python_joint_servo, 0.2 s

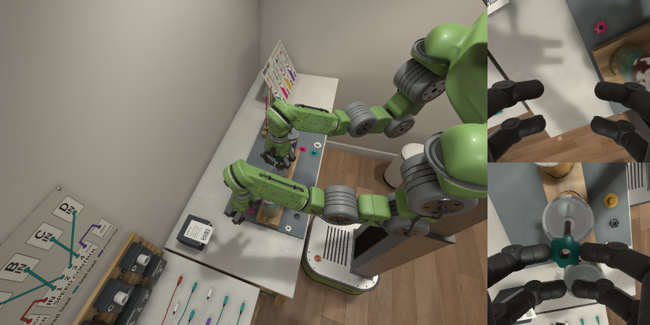R joints -34 4 92 21 108 161 -24, 467 65 306, 0 0 -100, -98 22 -1, 22, tips 18 -22 131, 18 17 131, -18 10 128, -18 -10 128. L joints 9 -4 83 37 65 -154 119, 529 269 242, 0 0 -100, -46 -89 0, 42, tips 18 29 131, 18 -29 130, -18 -29 130, -18 29 130. Torso joints 777. Base. Camera 359 565 1022, 27 -52 -81, -93 -35 -8
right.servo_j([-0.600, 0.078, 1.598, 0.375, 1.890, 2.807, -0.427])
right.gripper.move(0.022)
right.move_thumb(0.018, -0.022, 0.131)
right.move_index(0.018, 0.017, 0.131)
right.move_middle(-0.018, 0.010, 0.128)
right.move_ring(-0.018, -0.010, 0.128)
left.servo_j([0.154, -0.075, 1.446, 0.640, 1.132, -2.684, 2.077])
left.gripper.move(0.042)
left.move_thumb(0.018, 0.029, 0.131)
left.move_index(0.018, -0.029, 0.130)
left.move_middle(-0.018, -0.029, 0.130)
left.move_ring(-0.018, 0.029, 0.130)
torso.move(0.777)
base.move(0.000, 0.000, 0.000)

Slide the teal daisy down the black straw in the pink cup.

right.servo_j([-0.593, 0.051, 1.602, 0.394, 1.896, 2.800, -0.428])
right.gripper.move(0.008)
right.move_thumb(0.018, -0.018, 0.128)
right.move_index(0.018, 0.010, 0.128)
right.move_ring(-0.018, -0.011, 0.128)
left.servo_j([0.154, -0.073, 1.444, 0.640, 1.131, -2.683, 2.076])
left.move_index(0.018, -0.029, 0.131)
left.move_middle(-0.018, -0.029, 0.131)
left.move_ring(-0.018, 0.029, 0.131)
